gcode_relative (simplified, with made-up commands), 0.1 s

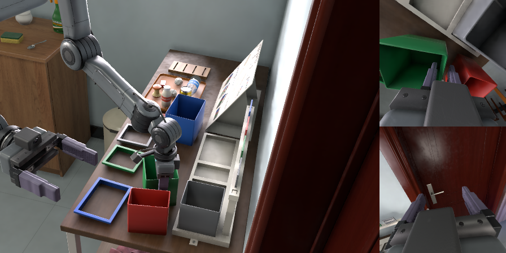R 438 -246 1287, 100 0 -4, 0 -100 0, 94. L 405 177 880, -1 0 -100, 57 -82 0, 29. Base. Camera 815 -651 1797, -30 75 -59, 90 44 9

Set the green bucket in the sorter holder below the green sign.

T2 G91 G1 X0.5 Y0.7 Z-1.2
